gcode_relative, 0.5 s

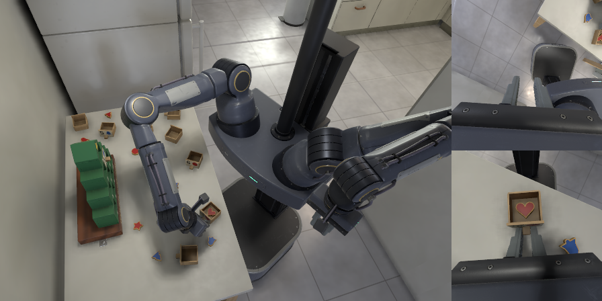R 374 22 17, -50 -4 -87, -8 100 0, 13. L 236 324 294, 0 0 -100, 0 -100 0, 25. Base. Camera 661 361 1012, -45 -41 -80, -73 67 7

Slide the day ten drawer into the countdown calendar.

T1 G91 G1 X-0.7 Y0.2 Z15.3 A0.0 B0.0 C0.0 S7.3
